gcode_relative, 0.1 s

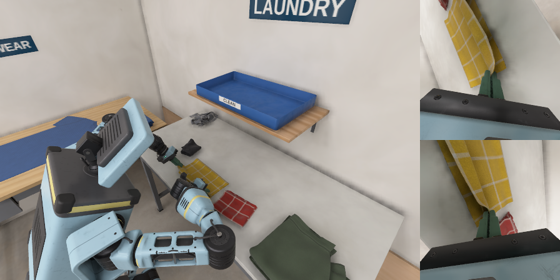R 522 -132 38, 69 11 -72, 72 -6 69, 2. L 518 123 39, 43 -47 -77, -53 56 -64, 2. Base. Camera 156 -708 860, 47 66 -59, 79 -61 -6

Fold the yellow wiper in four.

T1 G91 G1 X1.8 Y0.6 Z6.6 A-0.2 B0.5 C0.0 S0.0
T2 G91 G1 X2.2 Y0.1 Z6.0 A0.0 B0.4 C0.0 S0.0
